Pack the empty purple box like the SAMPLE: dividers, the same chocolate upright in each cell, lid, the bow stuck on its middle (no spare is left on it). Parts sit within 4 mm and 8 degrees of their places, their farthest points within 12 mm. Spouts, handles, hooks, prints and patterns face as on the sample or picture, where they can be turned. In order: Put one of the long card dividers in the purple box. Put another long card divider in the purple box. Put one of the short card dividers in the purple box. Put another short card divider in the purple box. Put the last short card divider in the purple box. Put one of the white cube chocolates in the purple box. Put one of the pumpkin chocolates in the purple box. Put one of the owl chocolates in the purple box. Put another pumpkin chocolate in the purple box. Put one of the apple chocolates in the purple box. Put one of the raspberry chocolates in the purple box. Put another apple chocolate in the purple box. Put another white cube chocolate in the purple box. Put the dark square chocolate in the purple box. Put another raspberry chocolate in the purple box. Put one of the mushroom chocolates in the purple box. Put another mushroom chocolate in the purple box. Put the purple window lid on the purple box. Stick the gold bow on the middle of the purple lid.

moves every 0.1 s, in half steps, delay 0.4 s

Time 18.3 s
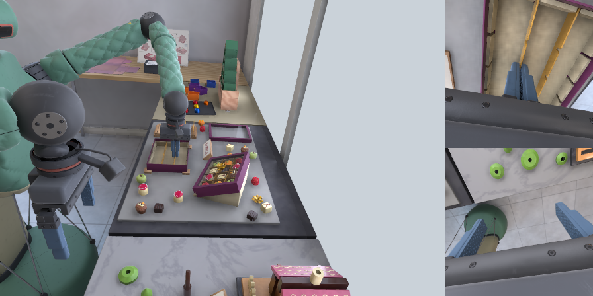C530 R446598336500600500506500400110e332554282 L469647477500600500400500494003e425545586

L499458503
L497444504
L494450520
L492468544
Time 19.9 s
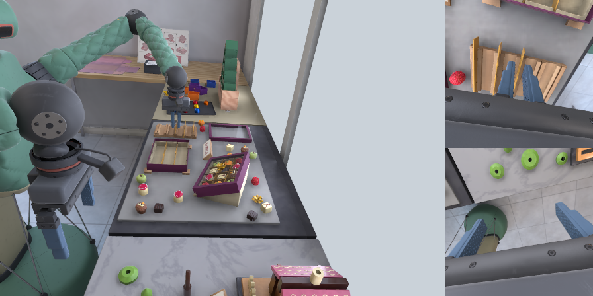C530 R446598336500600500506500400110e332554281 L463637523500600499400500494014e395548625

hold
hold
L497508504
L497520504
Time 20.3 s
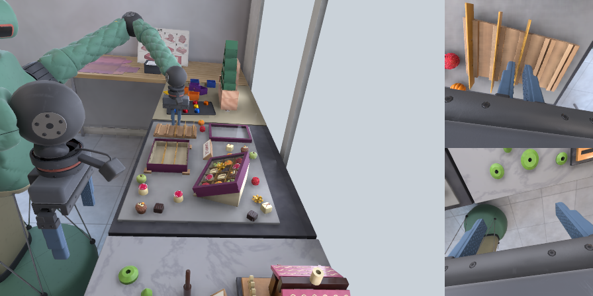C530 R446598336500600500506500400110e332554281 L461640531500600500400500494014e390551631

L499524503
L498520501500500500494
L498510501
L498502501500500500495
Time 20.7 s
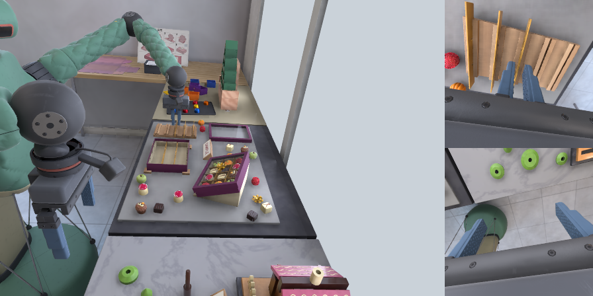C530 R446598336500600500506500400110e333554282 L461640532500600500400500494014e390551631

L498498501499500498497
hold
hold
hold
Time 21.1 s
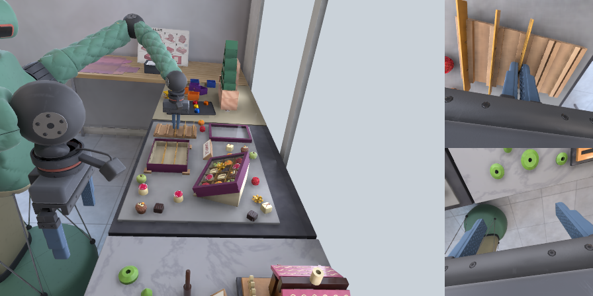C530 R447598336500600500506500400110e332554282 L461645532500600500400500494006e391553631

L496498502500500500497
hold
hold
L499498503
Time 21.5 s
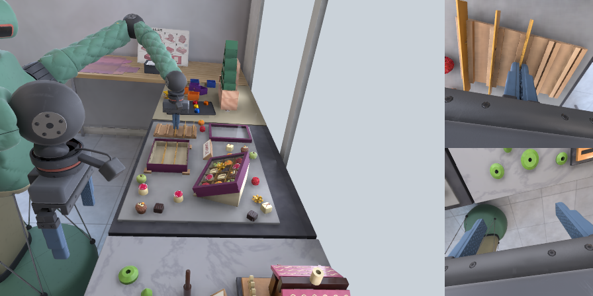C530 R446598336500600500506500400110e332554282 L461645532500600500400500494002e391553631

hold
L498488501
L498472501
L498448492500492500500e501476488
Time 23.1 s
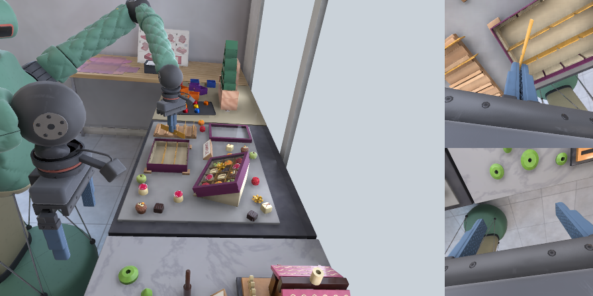C530 R447598336500600500506500400110e333554282 L463630492503600498445501416002e407529598

L499502483497484499500
L497498499
hold
hold
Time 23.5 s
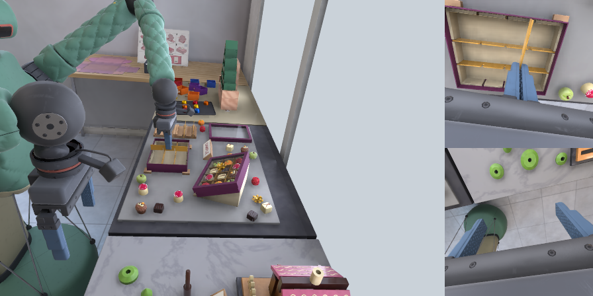C530 R447598335500600500506500400110e333554282 L464635468506600501499501400002e415520571

hold
hold
hold
L496496502
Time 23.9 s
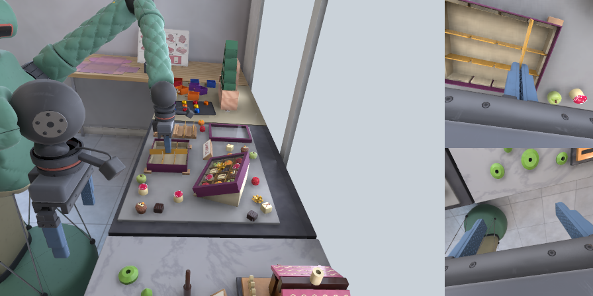C530 R446598336500600500506500400110e332553282 L464636466507600500506499400002e416519568

hold
L496498502
hold
hold
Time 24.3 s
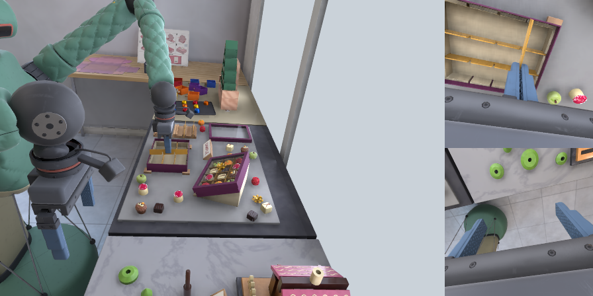C530 R446598336500600500506500400110e332554282 L464636465507600500506500400002e416519567

L499504503
L499512503
L496514502
L494510501
L494508501501500502500
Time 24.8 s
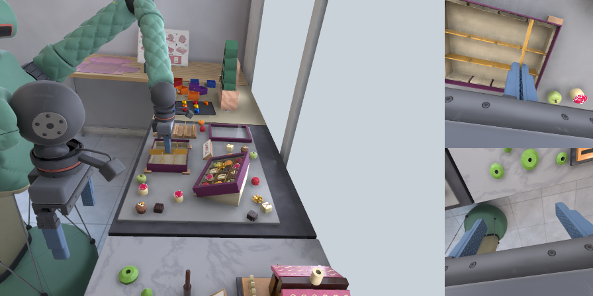C530 R446598336500600500506500400110e333553282 L464636465507600500506500400002e416519567

L496508502500500504500
L499510503499500507500
L501512502500500509500
L501516502499498507500
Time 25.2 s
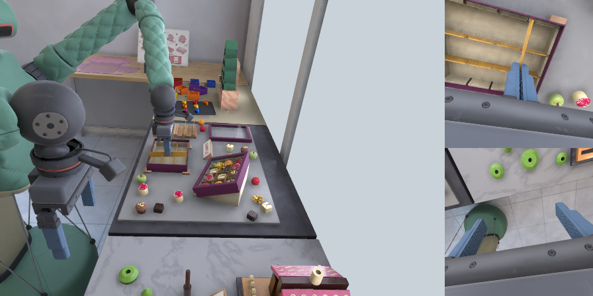C530 R446598336500600500506500400110e333553282 L464639465507600500506500400002e417520567

L499520503
L497522504
L498520501
L498514501
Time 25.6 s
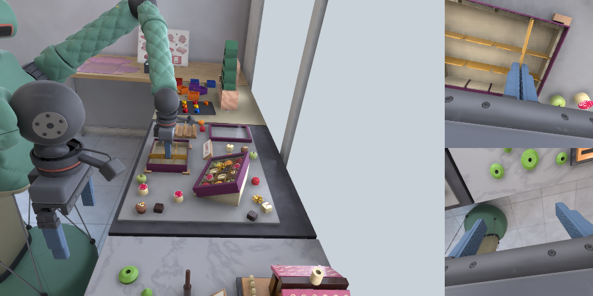C530 R446598336500600500506500400110e333553282 L464642465501600500506500400002e420523567

L498508501
L498502501
L498500501500500500500
hold
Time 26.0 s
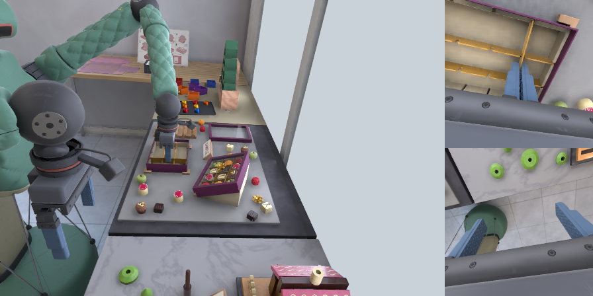C530 R446598336500600500506500400110e332554282 L464646466500600500507500400002e422526567

hold
L498500501500500500512
hold
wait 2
L499490503
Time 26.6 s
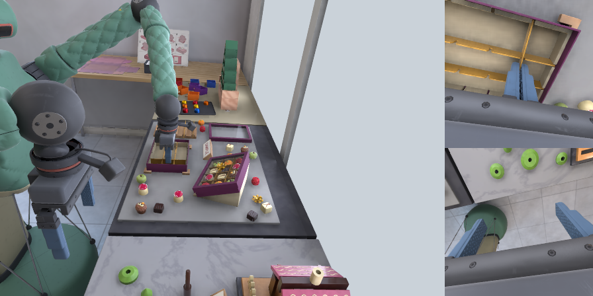C530 R446598336500600500506500400110e333554282 L464647466500600500507500400002e422526566

L499476503
L497462504
L497446504500502500500e488486503
L498444514500510500500e486490513
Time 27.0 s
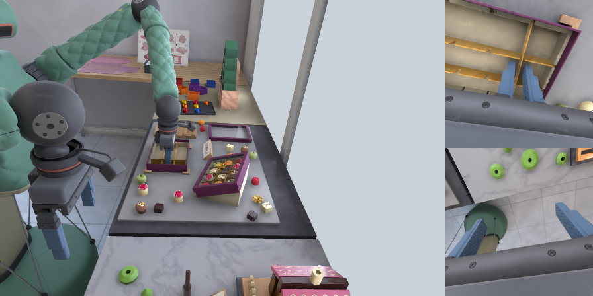C530 R447598336500600500506500400110e333554282 L464647466500600500507500400014e422527566

L502462537500524500500e490508536
L505484566500542500500e493528563
L510496595500562500500e490544591
L511498616500576500500e481554609
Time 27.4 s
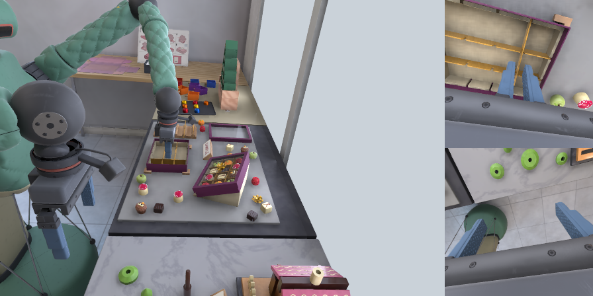C530 R446598336500600500506500400110e332554282 L464639466500600500505500400014e420524568

L512498627500584500500e472560618
L511498630500588500500e466562614
L512498627500588500500e461560605
L511502630502588499500e455560601
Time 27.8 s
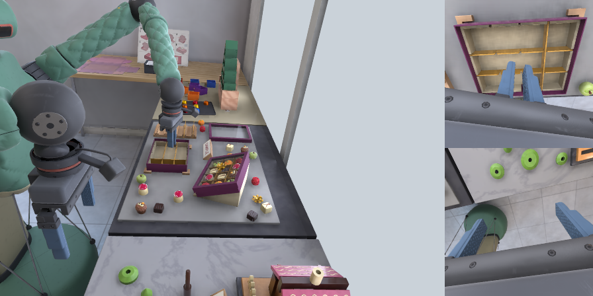C530 R447598336500600500506500400110e333553282 L466636481500600500471500404014e416527582

L510506628502586499500e454560593
L510508615502578499500e457556578
L509510593500564500500e466546558
L506510568500548500500e478534537
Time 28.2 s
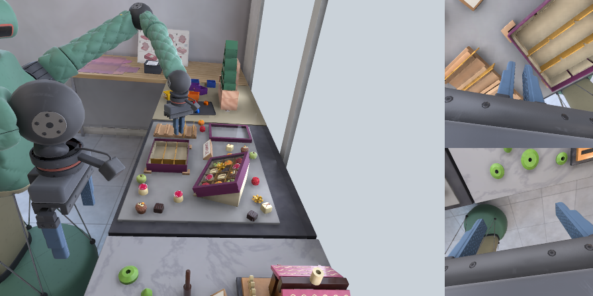C530 R446598336500600500506500400110e332554282 L469636507500600499421500439014e407538607

L503506539500528500500
L501504515
L499500503502502499500
hold
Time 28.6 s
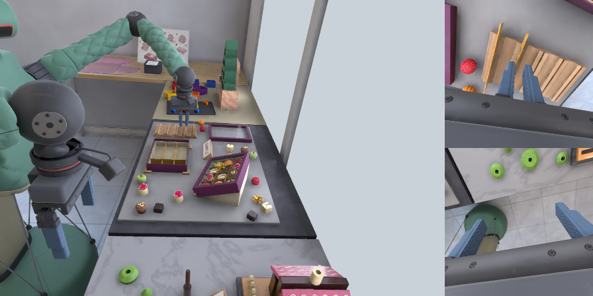C530 R446598336500600500506500400110e332554281 L471638529500600499401500486014e396549625

L496498502
L497498504
hold
hold
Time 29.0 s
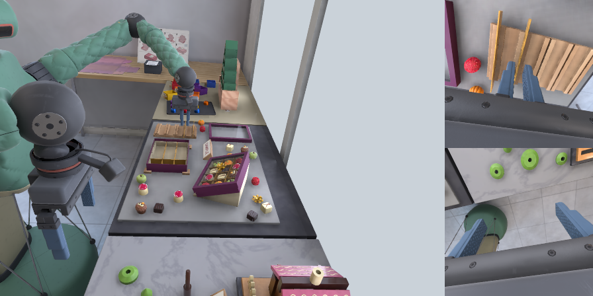C530 R446598336500600500506500400110e332554281 L471639532500600500400500494014e394552628

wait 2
L499508503
L499520503
L499524503
L498520501500500500494
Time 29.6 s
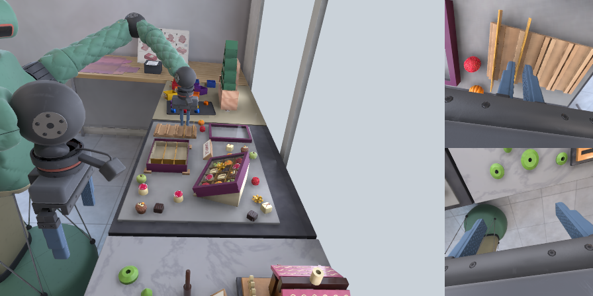C530 R446598336500600500506500400110e332554282 L471640532500600500400500494014e394552628

L498510501
L498502501500500500497
L498498501500500500497
hold
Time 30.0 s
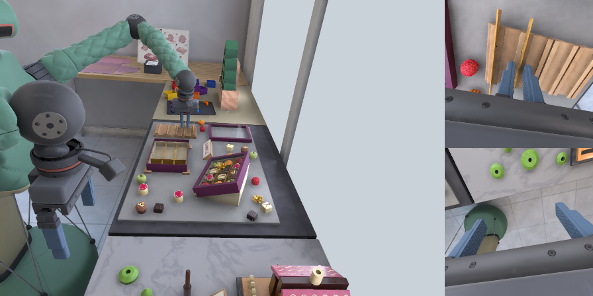C530 R446598336500600500506500400110e332554282 L471644533500600500400500494014e395553628

hold
L497498504500500500497
hold
hold
L498498501
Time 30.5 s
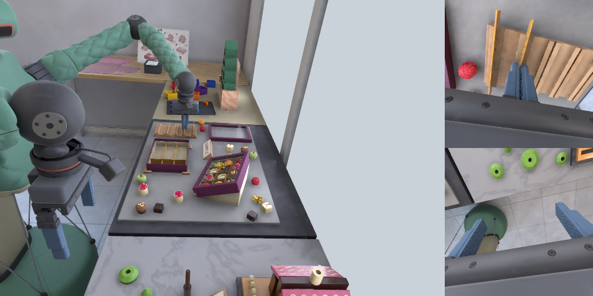C530 R446598336500600500506500400110e332554281 L471645532500600500400500494002e396554627

hold
L498496501
L498484501
L497466499
L497442488497490499500e498474487
L493426472497476499500
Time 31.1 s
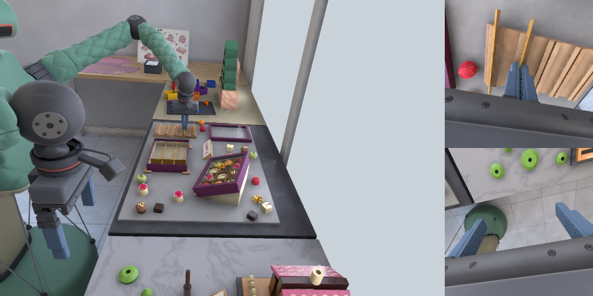C530 R446598336500600500506500400110e332554281 L471645532500600500400500494002e396554628

L488438442497452499500
L485458412497428499500e537450438
L484482392497414499500e550444419
L483492386496408497500e552444409
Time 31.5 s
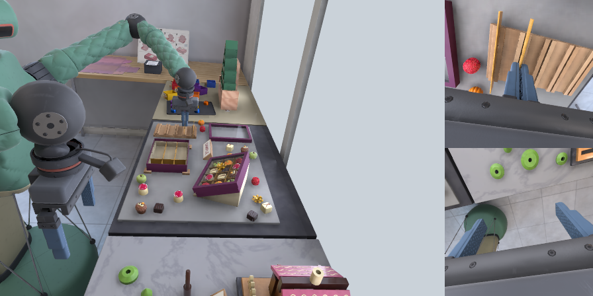C530 R446598336500600500506500400110e332554281 L471638531500600500400500491002e394551627

L480502383495404498500e552444400
L480504388496406495500e547442393
L480512388496406495500e548444382
L482522389497408495500e547450371
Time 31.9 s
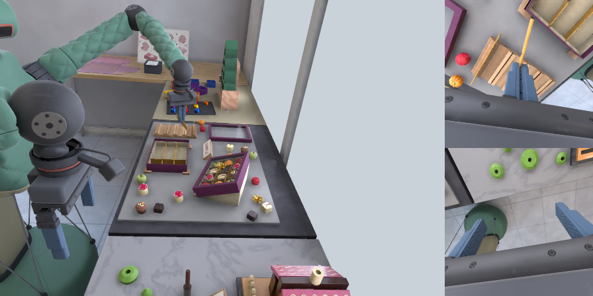C530 R446598335500600500506500400110e332554282 L469629515502600499414501449002e399540616

L486526409498424496500e541464385
L489520441499448498500e529480417
L492510470497470499500e520492453
hold
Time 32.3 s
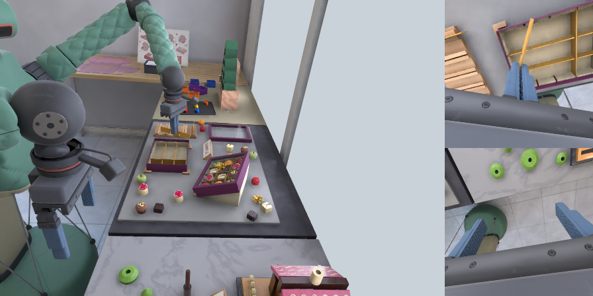C530 R446598336500600500506500400110e332554282 L465631491505600499465501406002e408527595

hold
L499498503500500500500
hold
L498502501
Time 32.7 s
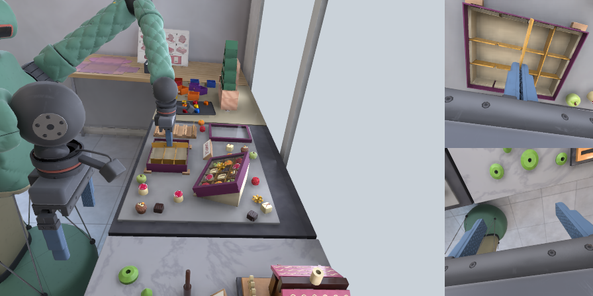C530 R447598335500600500506500400110e333554282 L463636477507600501505500400002e412520578

L498510501
L496514502
L494510501
L493506503
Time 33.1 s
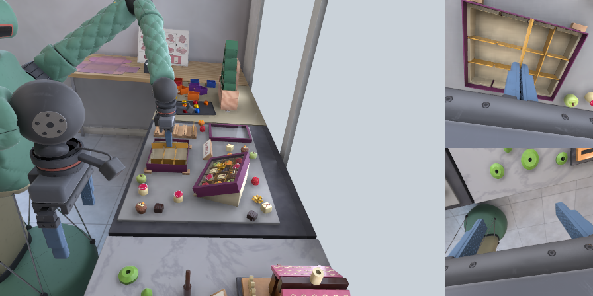C530 R446598336500600500506500400110e332554282 L463636477507600500506500400002e413520578

L496508502500500504500
L499510503499500507500
L501512502500500509500
L501514502499500507500
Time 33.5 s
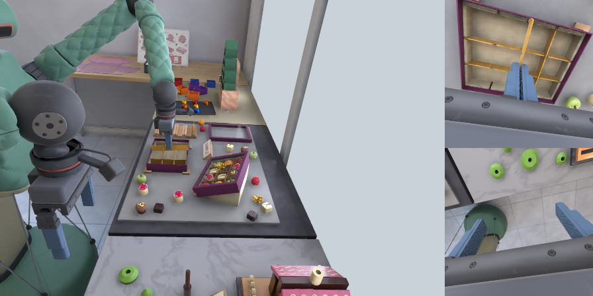C530 R446598336500600500506500400110e332554282 L463638476507600500506500400002e414521577

L498520501500500504500
L498522501
L498520501
L499516503
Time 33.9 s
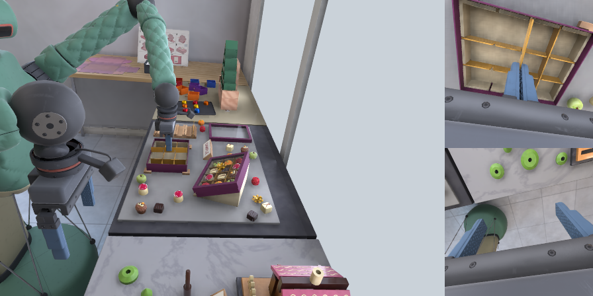C530 R446598336500600500506500400110e333554282 L463641477503600500506500400002e416524578

L499510503
hold
hold
hold
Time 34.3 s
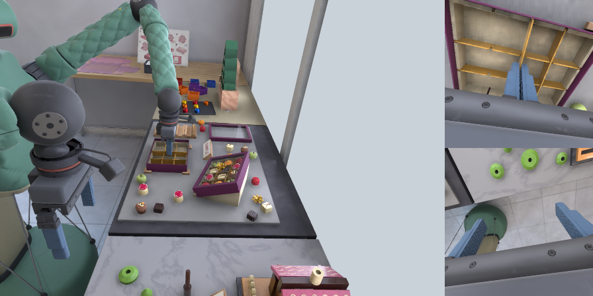C530 R446598336500600500506500400110e332554282 L463645476500600500506500400002e418527577

L498500501500500500512
hold
hold
L497496504
hold
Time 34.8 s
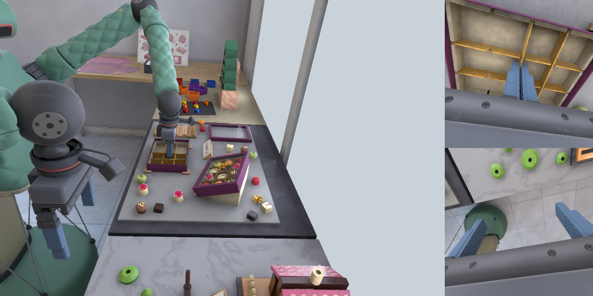C530 R446598336500600500506500400110e332554282 L463647477500600500506500400002e419528577

L496486502
L498474501
L499456503
L500444504500502500500e487486506
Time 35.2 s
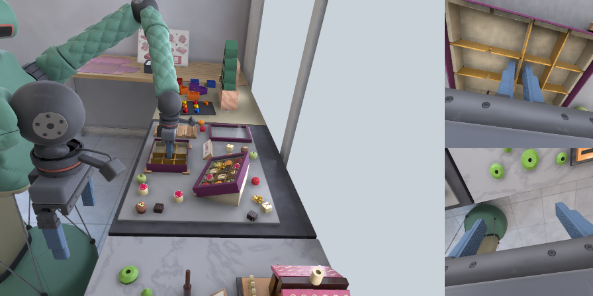C530 R446598336500600500506500400110e332554282 L463647477500600500506500400014e419528577

L505450520500514500500e487496519
L511470541500532500500e492516539
L521490572500556500500e494542567
L530496599500576500500e489558589
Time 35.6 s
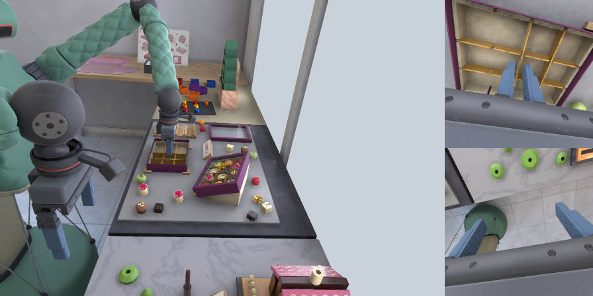C530 R446598336500600500506500400110e332554282 L463643477500600500506500400014e417526578

L535498614500588500500e483566599
L535498621500596500500e478578603
L535500619500596500500e483618612
L536506618500596500500e485656618
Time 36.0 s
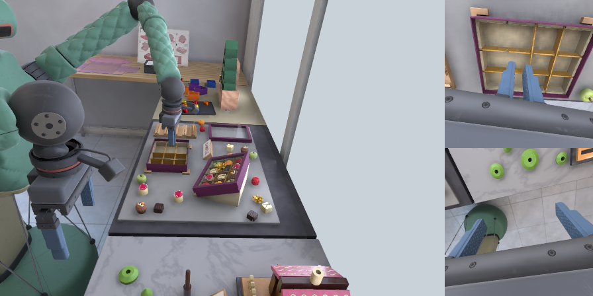C530 R446598336500600500506500400110e333554282 L466636484500600500484500401014e413527587

L536512616500590500500e482634593
L534514608500584500500
L525510579502566499500
L514506553502546499500
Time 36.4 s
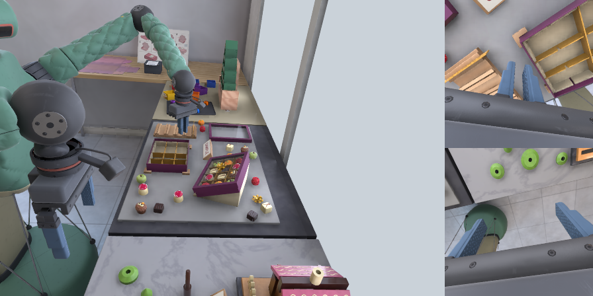C530 R446598336500600500506500400110e332554282 L473636508500600500426500432014e408545611

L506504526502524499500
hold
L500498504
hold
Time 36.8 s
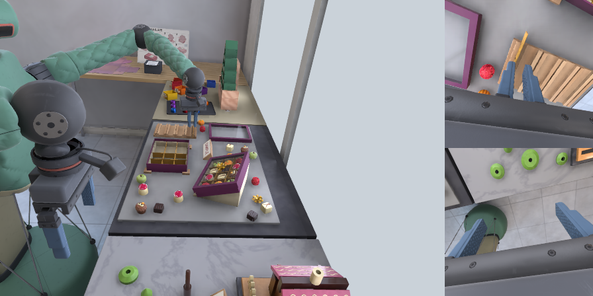C530 R446598336500600500506500400110e332554281 L480639530500600500401500483014e402564627

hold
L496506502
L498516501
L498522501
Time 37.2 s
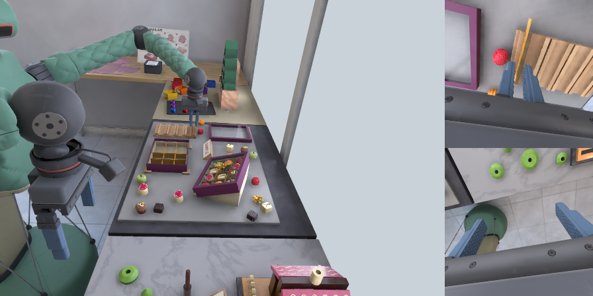C530 R446598336500600500506500400110e332554281 L481640533500600500400500494014e400566629

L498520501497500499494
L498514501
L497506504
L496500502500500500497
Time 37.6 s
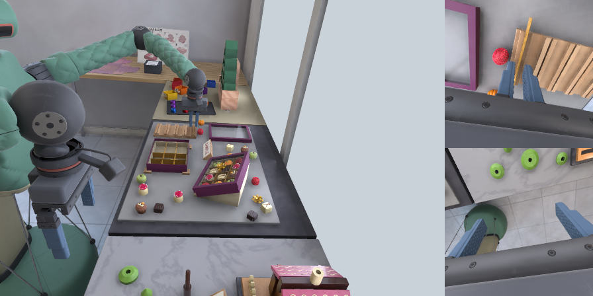C530 R446598336500600500506500400110e332554281 L481641533500600501400500494014e401566629

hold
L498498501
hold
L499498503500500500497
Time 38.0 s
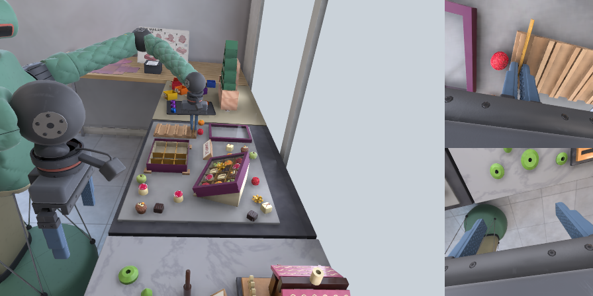C530 R446598336500600500506500400110e332554281 L481645533500600499400500494006e401568629

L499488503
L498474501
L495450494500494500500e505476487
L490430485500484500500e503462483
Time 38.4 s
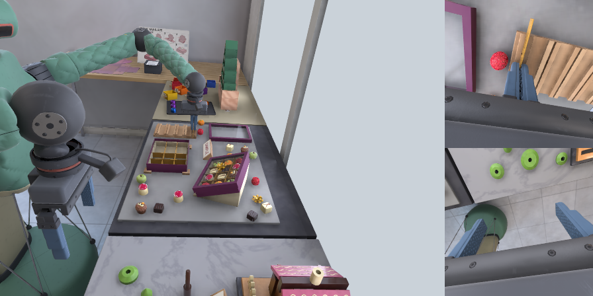C530 R446598336500600500506500400110e332554281 L481645533500600499400500494002e401568629

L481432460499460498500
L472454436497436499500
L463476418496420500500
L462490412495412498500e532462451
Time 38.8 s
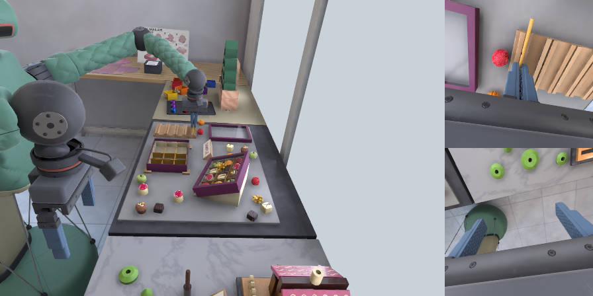C530 R446598336500600500506500400110e332554281 L481640533500600500400500493002e400566629

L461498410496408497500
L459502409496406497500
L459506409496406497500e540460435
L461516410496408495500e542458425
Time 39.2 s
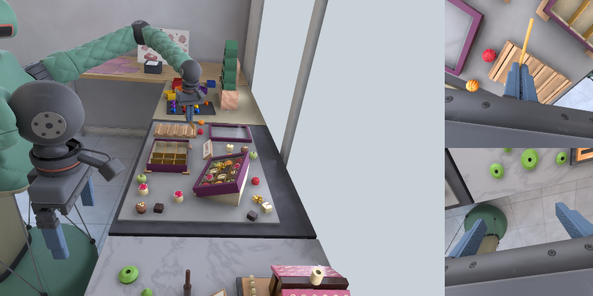C530 R446598336500600500506500400110e332554281 L476630520501600498411500454002e403558623

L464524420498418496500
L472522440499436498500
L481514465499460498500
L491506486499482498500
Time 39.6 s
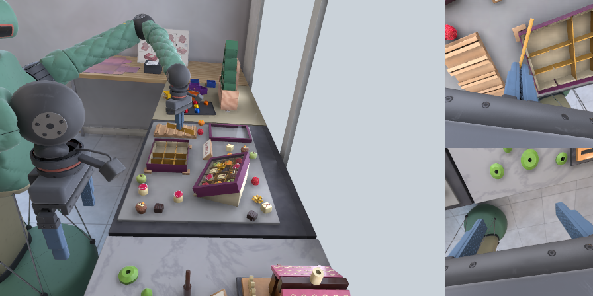C530 R446598336500600500506500400110e332554282 L468631501504600498459500409002e409549612

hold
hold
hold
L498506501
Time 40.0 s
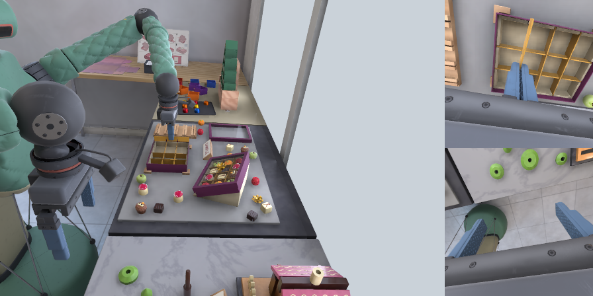C530 R447598335500600500506500400110e333554282 L463635488507600500503500400002e414543601

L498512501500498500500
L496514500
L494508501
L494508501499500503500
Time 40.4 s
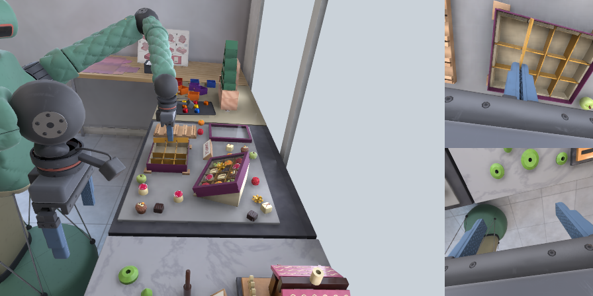C530 R446598336500600500506500400110e332554282 L463636488507600500506500400002e415543600

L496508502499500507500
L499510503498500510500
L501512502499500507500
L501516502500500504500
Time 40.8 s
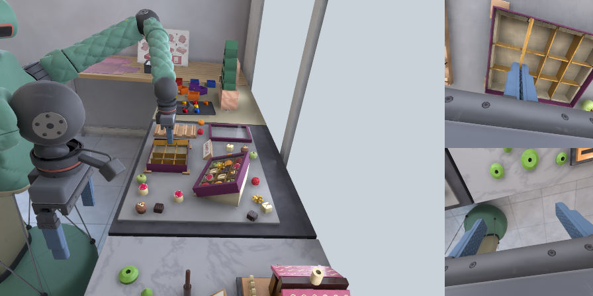C530 R446598336500600500506500400110e332554282 L462639487507600501506500400002e416544599

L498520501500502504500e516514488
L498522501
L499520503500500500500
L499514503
